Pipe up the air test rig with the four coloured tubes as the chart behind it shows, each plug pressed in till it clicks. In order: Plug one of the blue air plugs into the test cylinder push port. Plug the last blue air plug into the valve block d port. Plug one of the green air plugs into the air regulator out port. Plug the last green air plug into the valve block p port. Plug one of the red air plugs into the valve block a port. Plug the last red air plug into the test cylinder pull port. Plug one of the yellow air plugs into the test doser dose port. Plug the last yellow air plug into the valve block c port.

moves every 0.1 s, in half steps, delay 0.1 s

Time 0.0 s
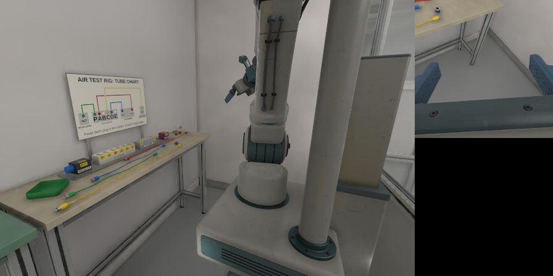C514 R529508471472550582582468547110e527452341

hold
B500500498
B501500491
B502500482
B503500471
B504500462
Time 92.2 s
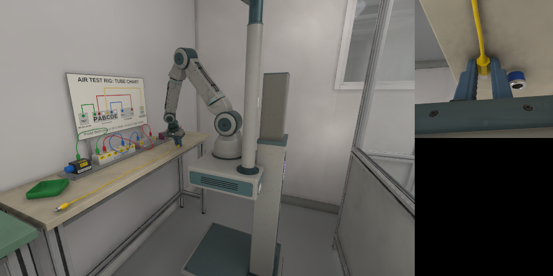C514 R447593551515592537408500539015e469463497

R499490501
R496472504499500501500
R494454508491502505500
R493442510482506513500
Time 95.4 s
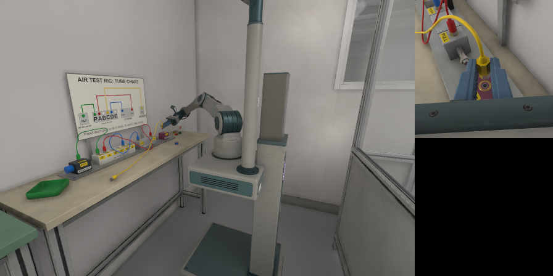C514 R409568596432540439434501575015e493519560

hold
hold
hold
R499502499
R500506500
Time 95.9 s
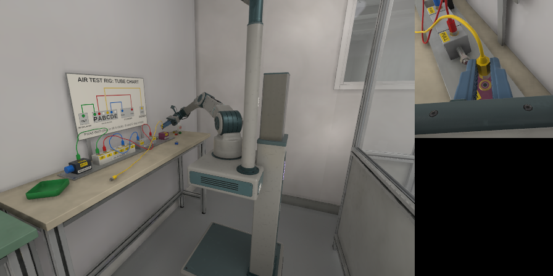C514 R409568596432540439434501575015e494519560

R503510500
R504510502
R503512500
R503512500
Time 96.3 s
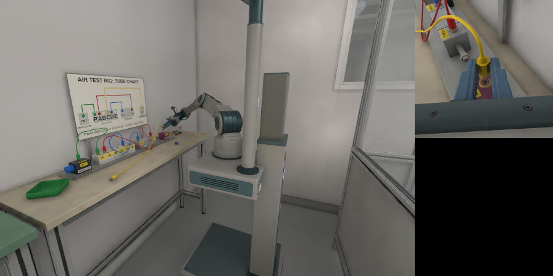C514 R409570596432540439434501575015e494519560

R500512497
R497510497
R496510496
R496510496
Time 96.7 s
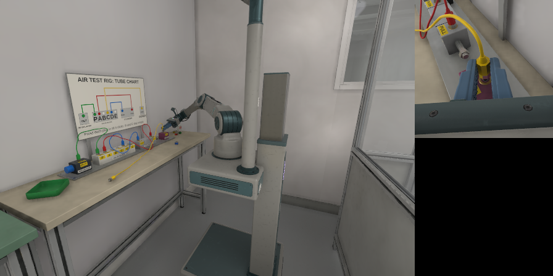C514 R409572596431540439434501575015e494520560

R499510496
R497512497
R499516499
R499518499
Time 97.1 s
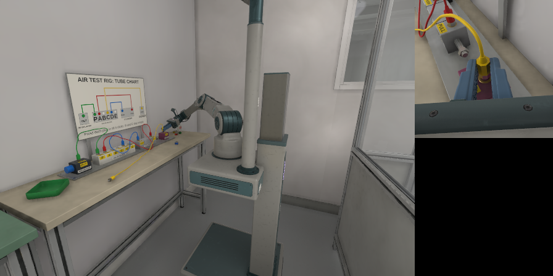C514 R409573596431540440434500575015e494521561

R499522499
R497524497
R497528497
R497524497
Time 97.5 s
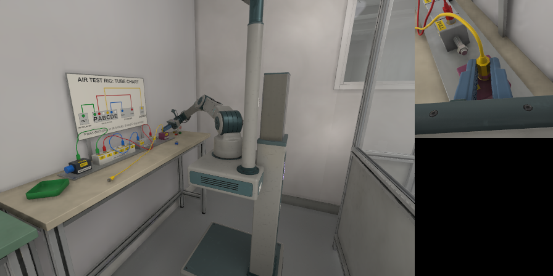C514 R409575596431539439434500575015e494523561

R497530497
R499502501500500500500
R497502500500500497500
hold
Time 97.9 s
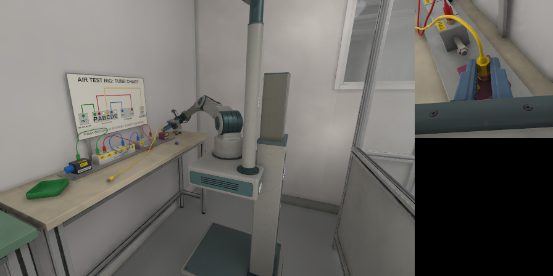C514 R409575596431539439434500575015e494523561

hold
hold
hold
R497500497
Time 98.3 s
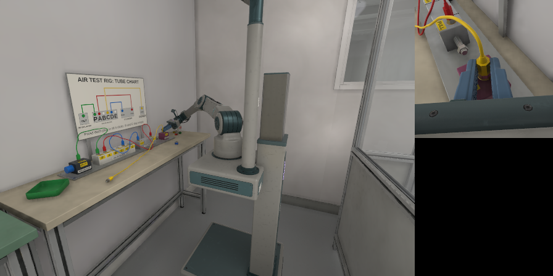C514 R409575596431540439434500575015e493523561

R497498497
R497496497
hold
hold
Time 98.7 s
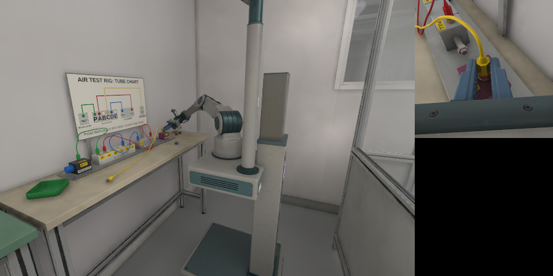C514 R409575596431540439434500575015e494522561

R500500500500500500500
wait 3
R500500500500500500510
R499500499500500500508
hold
hold
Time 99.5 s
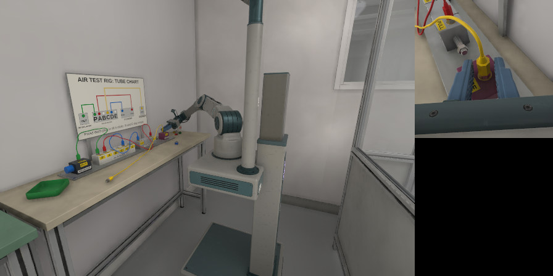C514 R409575595431540439434500575023e494522561

hold
Re514510506
Re519514509
Re524518511
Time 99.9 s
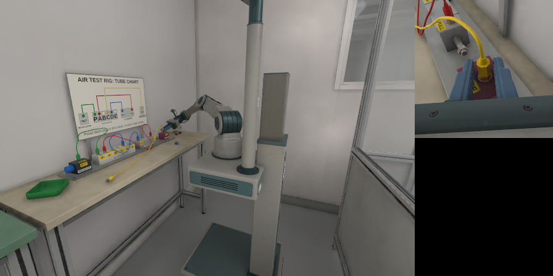C514 R409575595431540439434500575023e494522561

Re519516509
Re519520509
R506498503e522520509
R522490512
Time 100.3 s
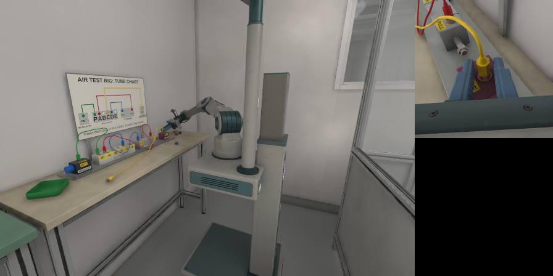C514 R409575595431540439434500575023e499526563

R542478522497502500500
R558464522492510497500
R565458508486520494500
R549460474485526492500
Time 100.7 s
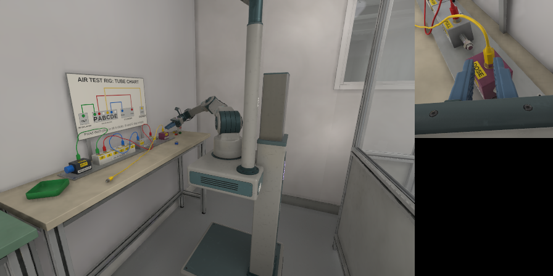C514 R418570599429539441437504578023e505525564

R524466440483530491500
R504472415484532488500e585400468
R498476409482534487500
R496478406482534486500
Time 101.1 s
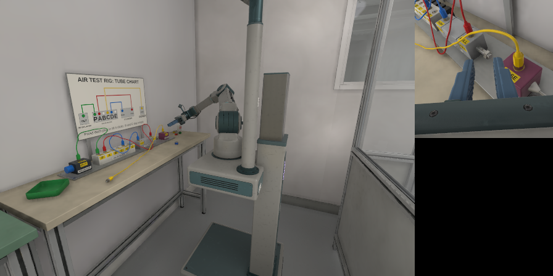C514 R422564590422538451453516587023e524506560

R494478405484534485500
R493476403485534484500
R494476402487534482500
R491480402485534481500
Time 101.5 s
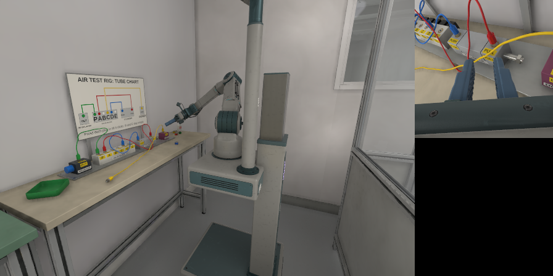C514 R421559568415543468481531593023e534488550

R491482402487534480500e514432444
R489486402487532480500e506442448
R489490402488532478500e498450450
R486496402487532477500e488456457
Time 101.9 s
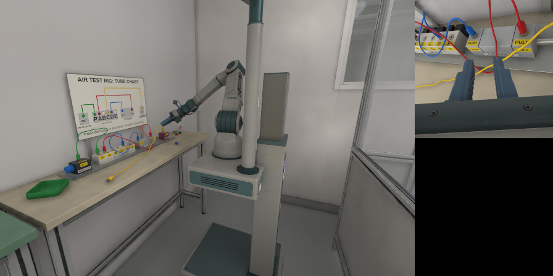C514 R420555548417553484508541591023e537474539

R483498402487532477500e480464464
R483502402487530477500e467468470
R482508403487528474500e452466468
R479506406487528474500
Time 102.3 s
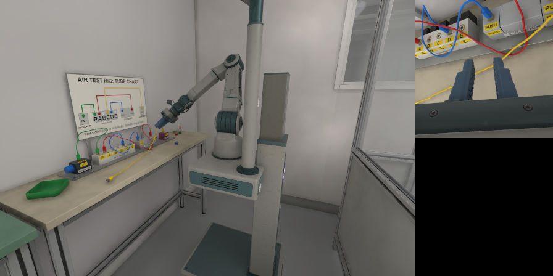C514 R417555528424565496535545582023e534466531

R479512403486528472500e424458453
R477514404484528474500e420464451
R477516404484526474500e419480465
R477518407484526474500
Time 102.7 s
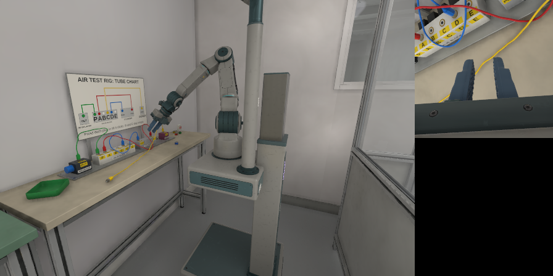C514 R413558509438578502558544568023e519459523

R477518407483524472500
R477520410480524472500
R476522411480524472500
R474524410480524475500e409532507
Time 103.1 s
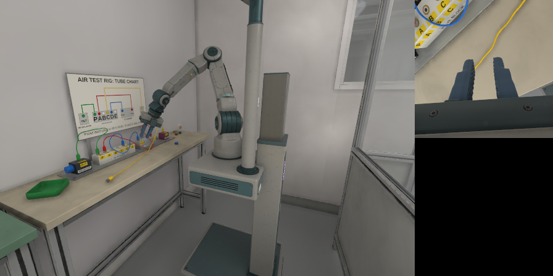C514 R409561493453588502575539554023e503459520

R474524410480524475500
R475526414477524475500
R475526414477524475500
R474528415476524476500
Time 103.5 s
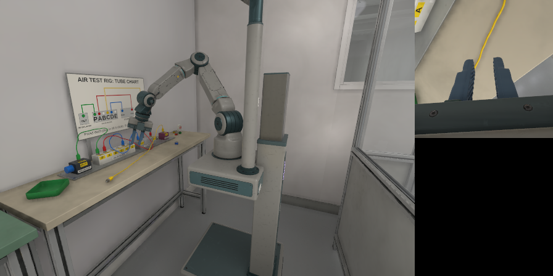C514 R404566474469595495589530535023e485465520

R474528415474524478500
R474528418473524479500
R475528420474524480500
R475528420474524480500e434556496
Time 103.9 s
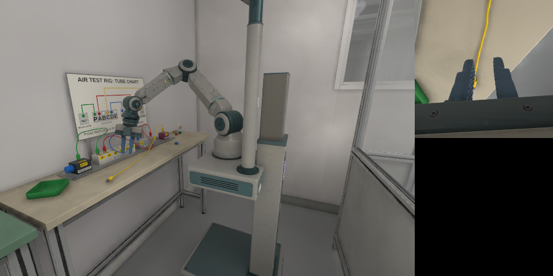C514 R399573455485597480598517512023e469475519

R475528420472524482500e439560496
R475528425472524485500e446556495
R476528430475522488500
R480522440481516491500
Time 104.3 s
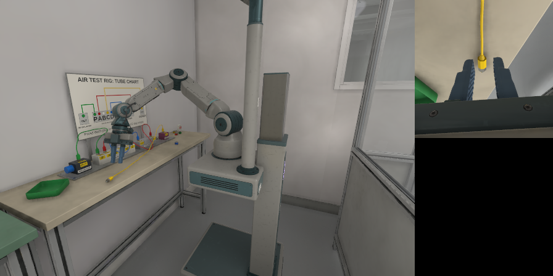C514 R394578439493593465600505494023e456486517

R485518451489510494500
R491510470494506497500
hold
hold
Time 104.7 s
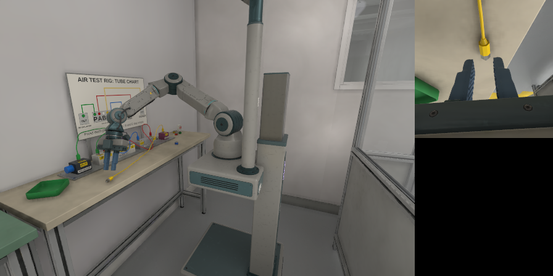C514 R391582430495591459599500487023e450492514

hold
hold
R500516492500498500500
R501532483500496500500
R499540482500496500500
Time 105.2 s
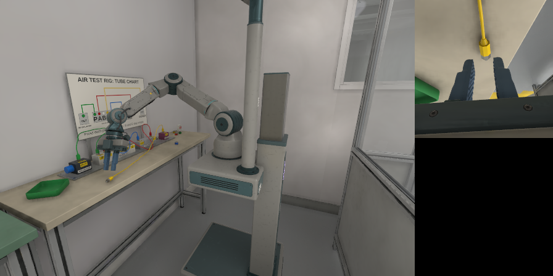C514 R391583430494591458599500487023e449492514

R499536487
R502530496
R500524497
R500514500
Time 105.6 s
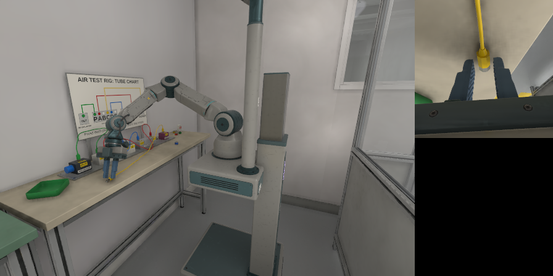C514 R391589428495591458599500489023e445496511

hold
hold
R501500501500500500477
hold
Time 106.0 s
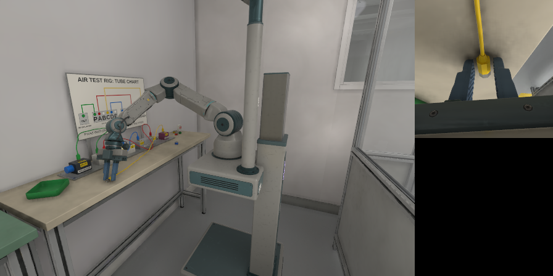C514 R391592427495591458599500489023e445497511

hold
hold
R497490503
R497470508501498501500
R495450513508494506500
